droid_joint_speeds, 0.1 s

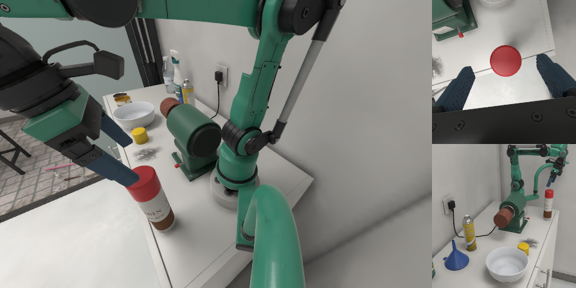R joints -38 -9 86 0 108 0, 168 132 246, -24 -19 -95, -62 79 0, 76. Camera 14 257 395, 12 -75 -65, -99 -16 0

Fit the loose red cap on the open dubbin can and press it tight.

[0.02, 0.01, -0.07, -0.01, 0.00, -0.02, 0.00]
